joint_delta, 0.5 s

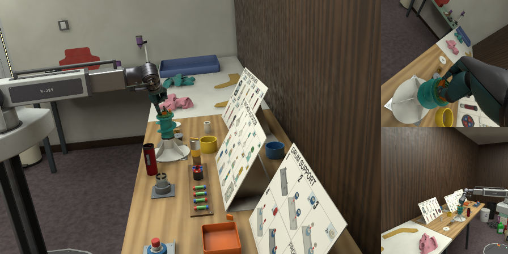R joints -34 88 111 39 -76 -88, 497 450 981, 10 9 -99, -41 91 4, 1, tips 15 33 121, 16 66 122, 7 33 74, -8 29 67, -17 31 59. Torso joints 696. Base. Camera 1253 -1065 1555, -35 86 -37, 94 33 -10

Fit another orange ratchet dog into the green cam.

R499492501501507495499t501504499i500497499m500500500r500500498l501500501
